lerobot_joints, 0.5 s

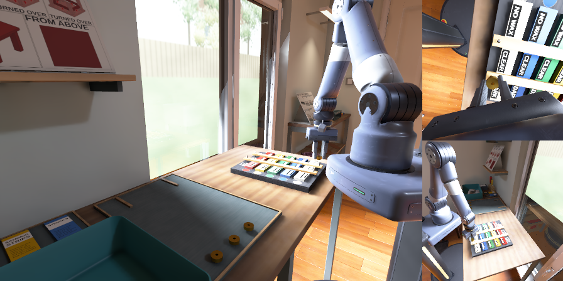R joints 89 39 119 0 22 -166, 63 -302 86, 0 0 -100, 97 -23 0, 25. Torso joints 577. Base. Camera 589 591 395, -7 -97 -24, -100 7 -1
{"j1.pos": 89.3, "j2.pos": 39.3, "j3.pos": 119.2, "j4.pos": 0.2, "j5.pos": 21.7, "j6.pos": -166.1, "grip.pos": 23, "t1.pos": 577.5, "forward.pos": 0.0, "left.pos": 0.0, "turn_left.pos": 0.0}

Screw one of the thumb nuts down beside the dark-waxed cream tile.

{"j1.pos": 90.6, "j2.pos": 41.1, "j3.pos": 118.8, "j4.pos": 0.8, "j5.pos": 20.3, "j6.pos": -167.3, "grip.pos": 14, "t1.pos": 577.5, "forward.pos": 0.0, "left.pos": 0.0, "turn_left.pos": 0.0}
